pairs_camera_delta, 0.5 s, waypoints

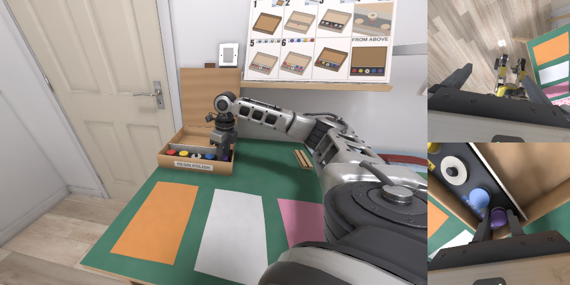R 37 55 553, 0 86 50, 59 -41 70, 36. L -367 10 -31, 0 87 50, 74 -34 58, 110. Base. Head -42 30. Camera 372, 0 -87 -50

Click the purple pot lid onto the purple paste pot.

R: position x=+0 y=+16 z=+9 rotation rx=-0.4 ry=+0.0 rz=-0.3 grip=-10 | L: position x=+0 y=-1 z=+2 rotation rx=-0.1 ry=+0.0 rz=+0.0 | base forward=+0 left=+0 turn_left=+0.0
